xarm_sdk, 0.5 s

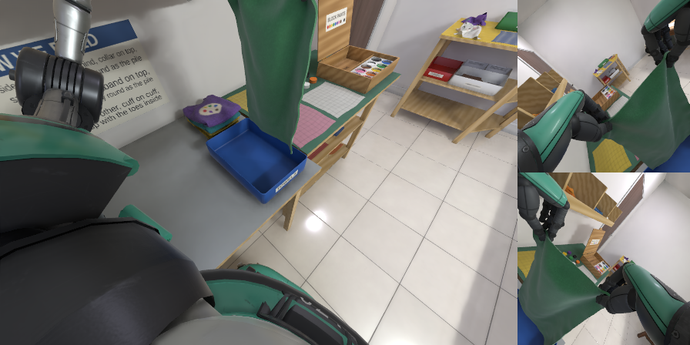R 493 188 479, 32 3 -95, 94 9 32, 0, tips 16 41 125, 23 52 126, 5 49 125, -13 47 122, -27 48 110. L 539 367 477, 27 -17 -95, -81 49 -32, 0, tips 18 -40 124, 21 -53 126, 5 -48 126, -12 -47 122, -28 -49 109. Base. Head 32 49. Camera 110 41 528, 48 35 -80, 52 -85 -5
right.set_servo_cartesian([493.1, 188.5, 478.7, 161.6, 0.3, 95.6])
right.set_gripper_position(0)
right.move_thumb(16.0, 40.8, 124.6)
right.move_index(23.4, 52.3, 126.3)
right.move_middle(4.5, 48.7, 124.6)
right.move_ring(-12.6, 46.5, 121.8)
right.move_little(-27.1, 48.5, 109.5)
left.set_servo_cartesian([538.5, 367.2, 477.2, -161.6, -0.3, -121.2])
left.set_gripper_position(0)
left.move_thumb(18.0, -40.3, 124.5)
left.move_index(20.8, -52.5, 126.3)
left.move_middle(5.3, -48.3, 125.9)
left.move_ring(-12.2, -46.9, 122.0)
left.move_little(-27.9, -49.3, 109.4)
base.move(0.0, 0.0, 0.0)
head.move(31.5, 48.6)

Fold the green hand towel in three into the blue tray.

right.set_servo_cartesian([497.1, 198.7, 457.6, 162.9, 0.1, 92.6])
right.move_thumb(19.4, 72.8, 107.4)
right.move_index(18.1, 29.3, 115.7)
right.move_middle(5.0, 40.2, 120.2)
right.move_little(-27.0, 48.4, 109.5)
left.set_servo_cartesian([548.5, 376.1, 456.5, -163.4, -0.2, -123.3])
left.move_thumb(19.4, -72.8, 107.4)
left.move_index(19.0, -32.4, 117.5)
left.move_middle(4.8, -37.8, 120.2)
left.move_ring(-12.2, -47.3, 122.0)
left.move_little(-27.6, -50.1, 109.4)
